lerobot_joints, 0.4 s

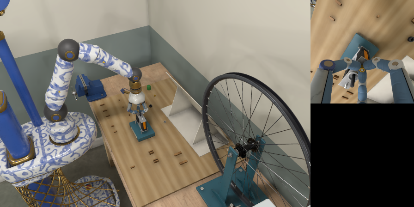R joints 7 19 -2 113 1 49 -14, 462 -62 130, -1 0 -100, 100 8 -1, 9, tips 0 -12 132, 11 5 133, -10 6 132. Torso joints 582. Base. Camera 127 -1099 1140, 29 69 -66, 90 -42 -4
{"j1.pos": 7.5, "j2.pos": 18.7, "j3.pos": -1.6, "j4.pos": 113.0, "j5.pos": 0.6, "j6.pos": 48.8, "j7.pos": -14.1, "grip.pos": 6, "thumb_x.pos": 0.0, "thumb_y.pos": -12.4, "thumb_z.pos": 132.0, "index_x.pos": 11.0, "index_y.pos": 5.2, "index_z.pos": 132.7, "middle_x.pos": -10.3, "middle_y.pos": 6.5, "middle_z.pos": 132.4, "t1.pos": 581.9, "forward.pos": 0.0, "left.pos": 0.0, "turn_left.pos": 0.0}

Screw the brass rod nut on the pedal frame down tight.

{"j1.pos": 15.4, "j2.pos": 18.9, "j3.pos": 7.5, "j4.pos": 112.9, "j5.pos": -3.0, "j6.pos": 48.9, "j7.pos": -58.8, "grip.pos": 10, "thumb_x.pos": 0.0, "thumb_y.pos": -15.4, "thumb_z.pos": 132.0, "index_x.pos": 14.0, "index_y.pos": 7.2, "index_z.pos": 132.6, "middle_x.pos": -12.4, "middle_y.pos": 8.5, "middle_z.pos": 132.4, "t1.pos": 581.9, "forward.pos": 0.0, "left.pos": 0.1, "turn_left.pos": 0.0}
